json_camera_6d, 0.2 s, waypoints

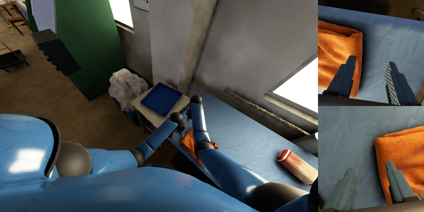R 265 132 857, 7 75 66, 66 46 -60, 48. L 157 208 802, 25 61 76, -64 -49 60, 48. Base. Head 10 55. Camera 1682, 0 -57 -82
{"right": {"position": [0.265, 0.132, 0.857], "rotation": [0.750, -0.476, 0.459, 0.657, 0.458, -0.599], "gripper": 0.048}, "left": {"position": [0.157, 0.208, 0.802], "rotation": [-0.729, 0.630, -0.267, -0.638, -0.486, 0.597], "gripper": 0.048}, "base": [0.000, 0.000, 0.000], "head": [0.176, 0.961]}

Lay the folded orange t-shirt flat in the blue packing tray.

{"right": {"position": [0.267, 0.137, 0.863], "rotation": [0.751, -0.488, 0.444, 0.642, 0.385, -0.663], "gripper": 0.048}, "left": {"position": [0.161, 0.215, 0.808], "rotation": [-0.715, 0.635, -0.293, -0.631, -0.405, 0.662], "gripper": 0.048}, "base": [0.000, 0.000, 0.000], "head": [0.176, 0.961]}
